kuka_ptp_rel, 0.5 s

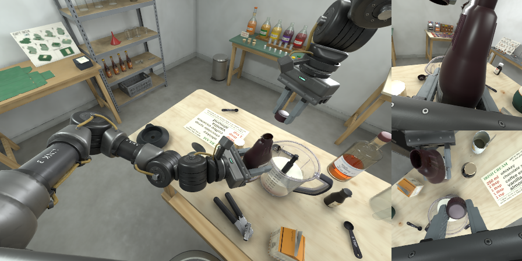R joints 130 32 -117 109 -65 37 -132, 480 -200 381, -9 17 -98, 86 51 1, 32. L joints 68 14 -109 122 23 -39 -123, 406 -159 267, 36 -92 -17, -93 -36 -1, 52. Torso joints 921. Base. Head 5 49. Camera 129 6 694, 66 6 -75, 9 -100 0

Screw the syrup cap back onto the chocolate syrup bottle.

R: PTP_REL {A1 11.02, A2 -7.49, A3 6.09, A4 9.81, A5 0.45, A6 4.75, A7 -14.76}
R: GRIP(25.1)
L: PTP_REL {A1 0.22, A2 -0.02, A3 0.05, A4 -0.09, A5 -0.24, A6 0.03, A7 0.41}
L: GRIP(47.6)
SET_torso({t1 -1.1})
